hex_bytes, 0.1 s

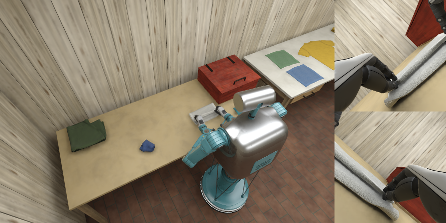R 390 1469 1152, -28 75 60, -32 -66 67, 0, tips 14 39 126, 22 52 126, 4 53 126. L 209 1468 1063, -22 74 63, 24 67 -70, 0, tips 15 -38 125, 22 -53 126, 3 -53 127. Base. Camera 2299, -3 78 62, 100 4 0

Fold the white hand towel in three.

7FE8157F580D804803FFF7F676382D8088828267FC8688158007F07F27F27FD802FFF7F889282B807770829800795816800800800
